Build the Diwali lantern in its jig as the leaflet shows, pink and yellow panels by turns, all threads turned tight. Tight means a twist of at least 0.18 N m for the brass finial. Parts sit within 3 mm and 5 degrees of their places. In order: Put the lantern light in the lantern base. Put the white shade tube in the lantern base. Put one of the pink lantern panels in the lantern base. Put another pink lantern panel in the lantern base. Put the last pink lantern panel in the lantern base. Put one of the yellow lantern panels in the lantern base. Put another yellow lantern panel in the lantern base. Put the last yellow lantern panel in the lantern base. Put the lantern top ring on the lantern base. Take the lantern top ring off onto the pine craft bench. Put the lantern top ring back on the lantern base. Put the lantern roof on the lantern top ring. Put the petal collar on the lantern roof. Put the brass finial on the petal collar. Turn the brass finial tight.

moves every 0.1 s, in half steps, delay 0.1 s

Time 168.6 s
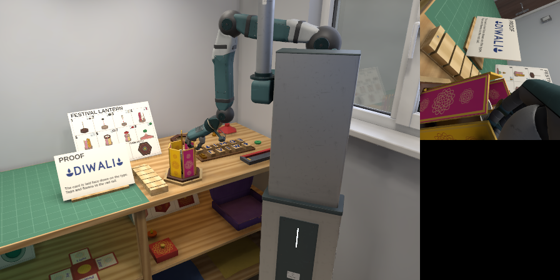C522 R481647596489589545401491494006t515536624i521558625m504558625e521513575

hold
hold
Rt500496500i500504500m500504500
Rt500494500i500506500m500506500
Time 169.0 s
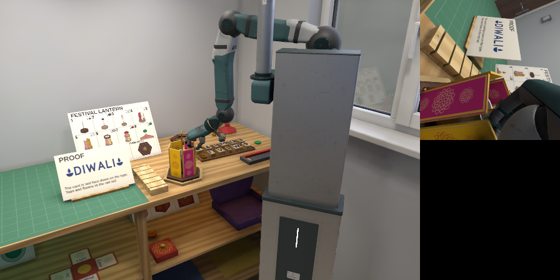C522 R481647596489589545401491494007t515536624i521558625m504558625e521513575

hold
hold
hold
hold
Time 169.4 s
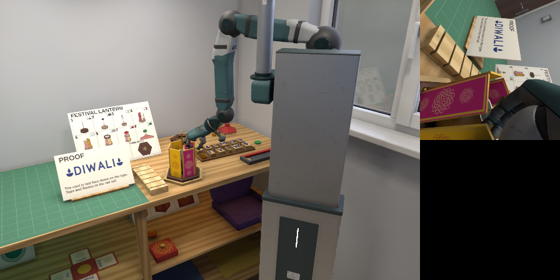C522 R481647596489589545401491494018t515530624i521563625m504563625e521513575

R502484499t500499501
R502468499
R500452500
R500448500
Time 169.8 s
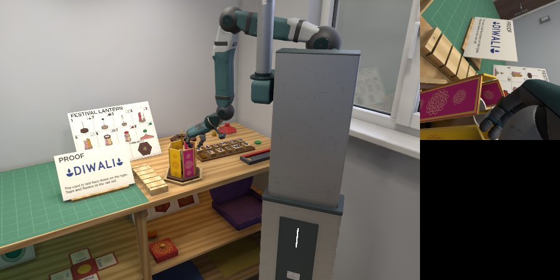C522 R481643596489589545401491494019t515529625i521563625m504564625e521510575

R500452500
R500464500
R501480502
R501492502
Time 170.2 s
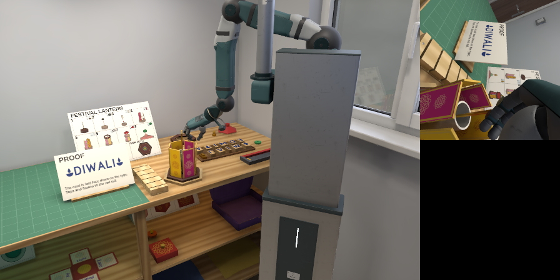C522 R481634596489589545401491494019t515529625i521563625m504564625e523501574

hold
hold
R500508500497500495500t500498500i500503500m500503500
R497516499495500489500
R497524499494500487500
